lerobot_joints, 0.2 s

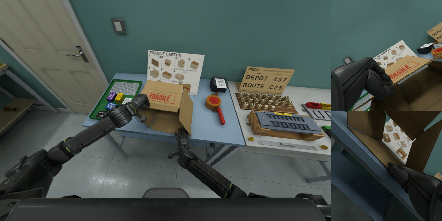R joints 0 22 -48 98 -35 -55 71, 423 -90 818, 26 -2 -96, 96 -6 26, 25, tips 47 87 62, 22 121 81, 3 130 84, -15 122 82, -34 103 71. L joints 30 43 -51 118 5 -44 61, 537 92 1060, 43 -33 -84, -84 19 -51, 0, tips 11 -18 104, 16 -28 99, 4 -32 101, -10 -36 100, -23 -40 92. Torso joints 866. Base. Head 0 52. Camera 123 4 1530, 62 0 -79, 0 -100 0
{"right_j1.pos": -0.2, "right_j2.pos": 21.6, "right_j3.pos": -48.0, "right_j4.pos": 97.8, "right_j5.pos": -34.8, "right_j6.pos": -54.7, "right_j7.pos": 71.3, "right_grip.pos": 32, "right_thumb_x.pos": 46.5, "right_thumb_y.pos": 87.5, "right_thumb_z.pos": 62.4, "right_index_x.pos": 22.0, "right_index_y.pos": 120.7, "right_index_z.pos": 81.1, "right_middle_x.pos": 2.9, "right_middle_y.pos": 130.2, "right_middle_z.pos": 84.0, "right_ring_x.pos": -14.9, "right_ring_y.pos": 122.1, "right_ring_z.pos": 81.7, "right_little_x.pos": -33.6, "right_little_y.pos": 103.2, "right_little_z.pos": 71.2, "left_j1.pos": 29.5, "left_j2.pos": 43.3, "left_j3.pos": -50.6, "left_j4.pos": 117.7, "left_j5.pos": 5.4, "left_j6.pos": -43.9, "left_j7.pos": 60.5, "left_grip.pos": 0, "left_thumb_x.pos": 10.9, "left_thumb_y.pos": -17.8, "left_thumb_z.pos": 103.6, "left_index_x.pos": 16.0, "left_index_y.pos": -27.9, "left_index_z.pos": 99.0, "left_middle_x.pos": 4.2, "left_middle_y.pos": -32.2, "left_middle_z.pos": 100.6, "left_ring_x.pos": -9.8, "left_ring_y.pos": -35.9, "left_ring_z.pos": 100.1, "left_little_x.pos": -22.8, "left_little_y.pos": -40.1, "left_little_z.pos": 91.9, "t1.pos": 866.2, "forward.pos": 0.0, "left.pos": 0.0, "turn_left.pos": 0.0, "pan.pos": -0.1, "tilt.pos": 52.1}

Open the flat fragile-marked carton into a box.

{"right_j1.pos": 0.3, "right_j2.pos": 21.7, "right_j3.pos": -48.1, "right_j4.pos": 97.1, "right_j5.pos": -31.8, "right_j6.pos": -54.9, "right_j7.pos": 70.1, "right_grip.pos": 13, "right_thumb_x.pos": 46.8, "right_thumb_y.pos": 87.2, "right_thumb_z.pos": 62.4, "right_index_x.pos": 22.0, "right_index_y.pos": 112.7, "right_index_z.pos": 89.1, "right_middle_x.pos": 5.9, "right_middle_y.pos": 115.2, "right_middle_z.pos": 98.0, "right_ring_x.pos": -16.4, "right_ring_y.pos": 117.0, "right_ring_z.pos": 86.9, "right_little_x.pos": -33.5, "right_little_y.pos": 103.1, "right_little_z.pos": 71.4, "left_j1.pos": 29.3, "left_j2.pos": 35.1, "left_j3.pos": -52.3, "left_j4.pos": 120.1, "left_j5.pos": -1.8, "left_j6.pos": -51.1, "left_j7.pos": 60.2, "left_grip.pos": 0, "left_thumb_x.pos": 14.6, "left_thumb_y.pos": -44.2, "left_thumb_z.pos": 95.8, "left_index_x.pos": 14.5, "left_index_y.pos": -15.9, "left_index_z.pos": 89.7, "left_middle_x.pos": 5.3, "left_middle_y.pos": -24.5, "left_middle_z.pos": 96.0, "left_ring_x.pos": -9.8, "left_ring_y.pos": -35.8, "left_ring_z.pos": 100.1, "left_little_x.pos": -23.4, "left_little_y.pos": -40.9, "left_little_z.pos": 91.8, "t1.pos": 865.3, "forward.pos": -0.1, "left.pos": -0.1, "turn_left.pos": 0.0, "pan.pos": 0.1, "tilt.pos": 52.1}
